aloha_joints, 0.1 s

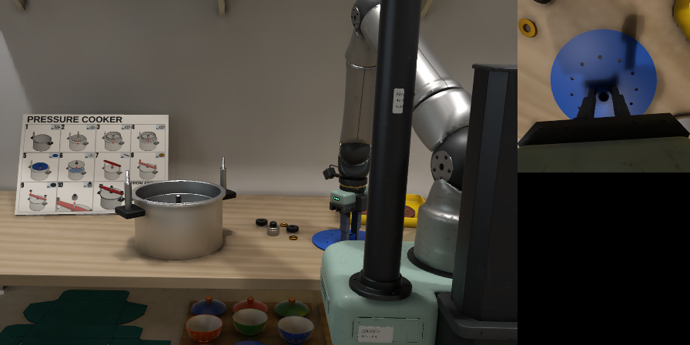R joints -22 46 -13 109 20 27 -45, 517 102 18, 0 0 -100, 65 -76 0, 25. Torso joints 580. Base. Camera -830 323 498, 97 1 -23, 1 -100 2
[-0.389, 0.811, -0.221, 1.896, 0.352, 0.475, -0.790, 0.23, 0.580, 0.000, 0.000, 0.000]

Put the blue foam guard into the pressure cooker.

[-0.391, 0.804, -0.224, 1.898, 0.350, 0.480, -0.789, 0.21, 0.580, 0.000, 0.000, 0.000]
